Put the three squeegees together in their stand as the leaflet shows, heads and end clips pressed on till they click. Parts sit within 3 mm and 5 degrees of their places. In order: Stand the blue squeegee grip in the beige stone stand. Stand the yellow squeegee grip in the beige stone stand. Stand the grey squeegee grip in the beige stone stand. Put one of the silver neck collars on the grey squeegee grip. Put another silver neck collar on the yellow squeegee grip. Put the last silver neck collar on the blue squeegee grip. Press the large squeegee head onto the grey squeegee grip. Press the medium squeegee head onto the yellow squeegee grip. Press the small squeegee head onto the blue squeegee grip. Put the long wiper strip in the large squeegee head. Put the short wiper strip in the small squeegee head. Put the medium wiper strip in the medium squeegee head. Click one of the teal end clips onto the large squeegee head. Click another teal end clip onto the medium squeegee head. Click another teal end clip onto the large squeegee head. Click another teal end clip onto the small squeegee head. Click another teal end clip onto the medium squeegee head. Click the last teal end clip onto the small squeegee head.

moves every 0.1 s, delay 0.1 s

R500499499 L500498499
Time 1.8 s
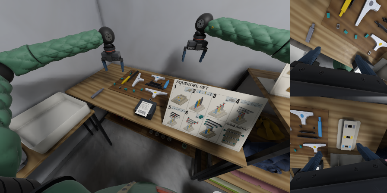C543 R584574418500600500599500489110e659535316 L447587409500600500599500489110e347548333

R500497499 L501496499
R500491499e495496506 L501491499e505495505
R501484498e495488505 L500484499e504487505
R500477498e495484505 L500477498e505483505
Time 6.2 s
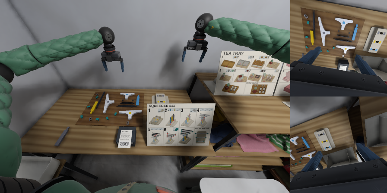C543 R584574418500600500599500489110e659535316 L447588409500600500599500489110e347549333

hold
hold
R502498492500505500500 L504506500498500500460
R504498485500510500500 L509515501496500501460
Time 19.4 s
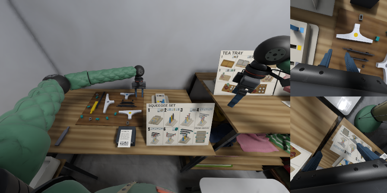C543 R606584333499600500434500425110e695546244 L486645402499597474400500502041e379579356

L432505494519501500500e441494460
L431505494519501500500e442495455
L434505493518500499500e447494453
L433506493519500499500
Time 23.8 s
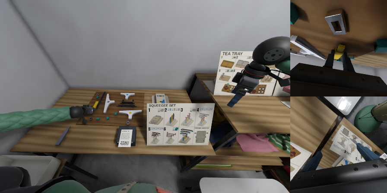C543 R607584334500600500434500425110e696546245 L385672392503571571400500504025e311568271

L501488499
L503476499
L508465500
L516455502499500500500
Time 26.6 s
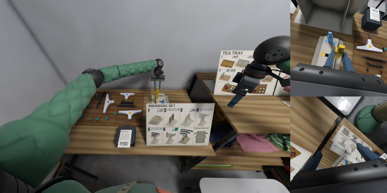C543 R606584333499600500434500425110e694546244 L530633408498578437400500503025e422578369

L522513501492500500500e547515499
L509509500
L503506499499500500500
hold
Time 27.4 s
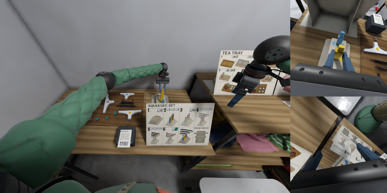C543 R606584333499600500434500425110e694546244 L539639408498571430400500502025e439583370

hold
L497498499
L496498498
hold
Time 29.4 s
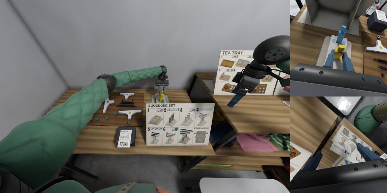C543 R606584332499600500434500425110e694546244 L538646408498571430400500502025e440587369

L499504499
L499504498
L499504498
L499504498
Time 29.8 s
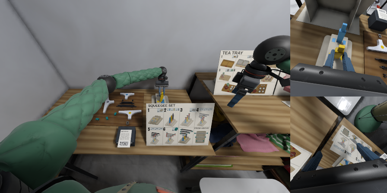C543 R606584333499600500434500425110e694546244 L538648408498571430400500502025e440588369

L499504498499500500500
Le513501499
hold
hold
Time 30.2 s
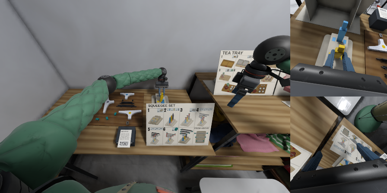C543 R606584332499600500434500425110e694546244 L538650408498571430400500502025e441589368

hold
L499498498499500500516
hold
hold
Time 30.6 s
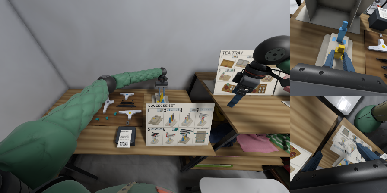C543 R606584332499600500434500425110e694546244 L538650408498571430400500502037e441588368

hold
L499497501
L499494504
L498489508501499500500
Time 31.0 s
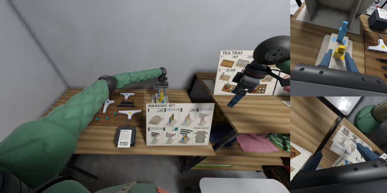C543 R606584333499600500434500425110e694546244 L538650409498571429400500502041e441588369

L496482512502497500500
L490476514504493500500
L480473513507488501500
L468474508510483502500e452483500
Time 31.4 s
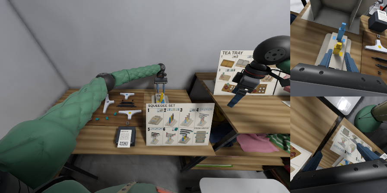C543 R606584332499600500434500425110e694546244 L535642414503574432400499495041e439585369

L458478501513478502500e433484496
L451485494514476503500e424488489
L446491488514474505500e422490483
L445497484513474506500e428490479
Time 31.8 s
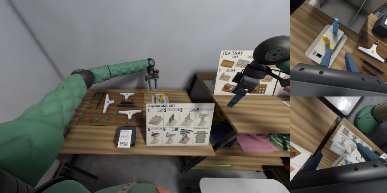C543 R606584332499600500434500425110e695545244 L518635414518586452407499463041e409577367

L442500483513474508500e432489475
L439502482512473509500e434486471
L438504480511473510500
L438504479510473512500
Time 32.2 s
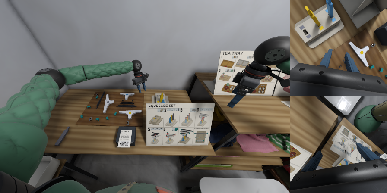C543 R606584333499600500434500425110e695546244 L493636407522595478430499429041e377571356

L439505478508473513500
L436507476507472514500e460487471
L437508475506473515500
L436507475505473516500
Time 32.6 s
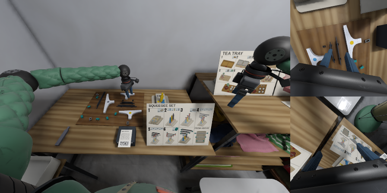C543 R607584333499600500434500425110e695546244 L471638399510599495459499409041e355565342

L437508474502473516500
L436508473501473516500
L437509472499473516500e480498478
L436509471498472517500e482498479
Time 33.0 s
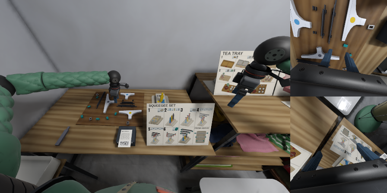C543 R607584333499600500434500425110e695546244 L440642387485599499503500400041e341563329

L437509470496473517500e484499480
L438509469494473516500e485501480
L439510469493473515500e485503479
L440510468491472514500e484504477
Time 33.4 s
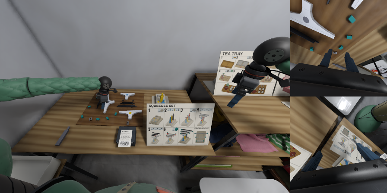C543 R607584333499600500434500425110e696546244 L414647375466593483543500410041e332562317

L442509468490473513500e486504478
L442511467488473513500e486505477
L443511467487473511500e487504477
L444511467487472510500e488504477
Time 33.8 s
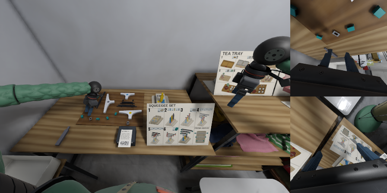C543 R607584333499600500434500425110e696546245 L389652361462581455575499434041e324564305

L446512467486473509500e489504478
L448512468485473507500
L451514469485474505500
L457516472487476504500
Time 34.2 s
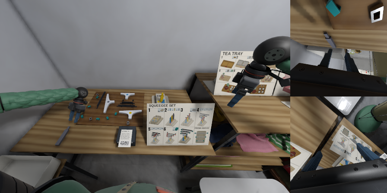C543 R607584333500600500434500425110e696546245 L366657348478565427595499470041e318564293

L465516478489480503500
L476514485492486502500
L487510491495492501500
L495506495498497500500
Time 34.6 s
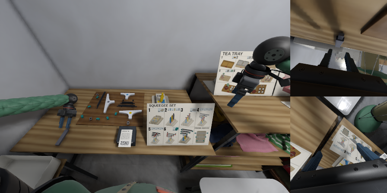C543 R607584334500600500434500425110e696546245 L353664339497552415600500496041e316567287

L499502498
hold
hold
hold
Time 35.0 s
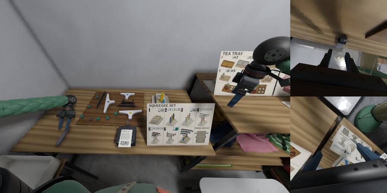C543 R607584334500600500434500425110e696546245 L352666339498551414600500498041e316567287

hold
L501498499
L503498499
hold
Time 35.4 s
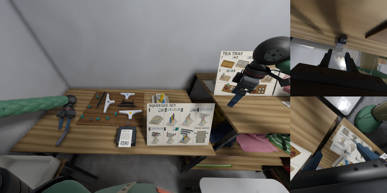C543 R607584334500600500434500425110e696546245 L352666339498552414600500497041e316567287

hold
hold
L501500499
L501503499
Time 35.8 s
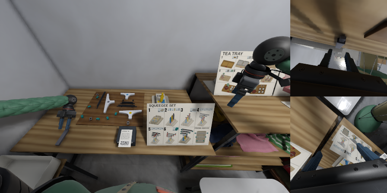C543 R607584334500600500434500425110e696546245 L352666339498552414600500497041e316567287

L501507499
L501510499
L501511500
L501511499
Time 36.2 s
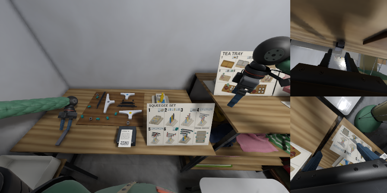C543 R607584334500600500434500425110e696546245 L353670339498551414600500497041e317569288

L501508499
L501505499
hold
L500499499
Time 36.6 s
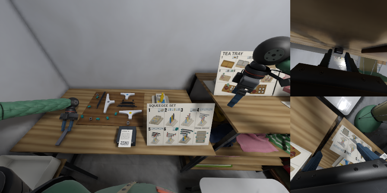C543 R607584333500600500434500425110e696546245 L353674339498551414600500497041e318570290

L500498499500499500500
hold
hold
L501498499500500500460
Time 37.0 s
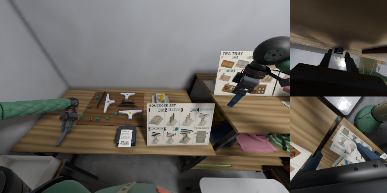C543 R607584334500600500434500425110e696546245 L353674339499551414600500498041e318570290

hold
hold
hold
hold
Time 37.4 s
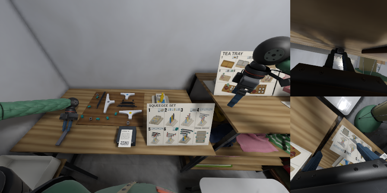C543 R607584334500600500434500425110e696546245 L353673339499551414600500498025e318570290

L501494500
L503489500e502496506
L511483503
L521478508
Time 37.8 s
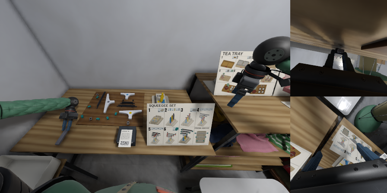C543 R607584334500600500434500425110e696546245 L354671339499551414600500498025e318569290

L535475513
L546475518501500500500
L554478522503500500500
L558482524505500500500
